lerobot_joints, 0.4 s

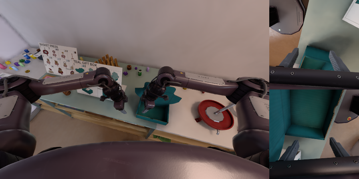R joints 74 40 -89 113 -72 -10 69, 395 -61 139, 0 26 -97, -100 0 0, 80. L joints 76 41 -91 114 -71 -9 70, 391 63 136, 0 -25 -97, 100 0 0, 80. Torso joints 799. Base. Head 0 54. Camera 128 -2 700, 58 0 -81, 0 -100 0
{"right_j1.pos": 74.2, "right_j2.pos": 40.4, "right_j3.pos": -88.7, "right_j4.pos": 113.5, "right_j5.pos": -71.9, "right_j6.pos": -9.8, "right_j7.pos": 69.1, "right_grip.pos": 72, "left_j1.pos": 75.9, "left_j2.pos": 40.9, "left_j3.pos": -91.3, "left_j4.pos": 114.3, "left_j5.pos": -70.5, "left_j6.pos": -9.3, "left_j7.pos": 69.7, "left_grip.pos": 73, "t1.pos": 798.7, "forward.pos": 0.0, "left.pos": 0.0, "turn_left.pos": 0.0, "pan.pos": -0.1, "tilt.pos": 54.3}

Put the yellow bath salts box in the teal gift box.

{"right_j1.pos": 74.2, "right_j2.pos": 40.3, "right_j3.pos": -88.7, "right_j4.pos": 113.4, "right_j5.pos": -71.9, "right_j6.pos": -9.8, "right_j7.pos": 69.1, "right_grip.pos": 72, "left_j1.pos": 75.9, "left_j2.pos": 41.0, "left_j3.pos": -91.3, "left_j4.pos": 114.3, "left_j5.pos": -70.5, "left_j6.pos": -9.2, "left_j7.pos": 69.6, "left_grip.pos": 73, "t1.pos": 798.7, "forward.pos": 7.7, "left.pos": 61.3, "turn_left.pos": -0.9, "pan.pos": -0.2, "tilt.pos": 54.2}
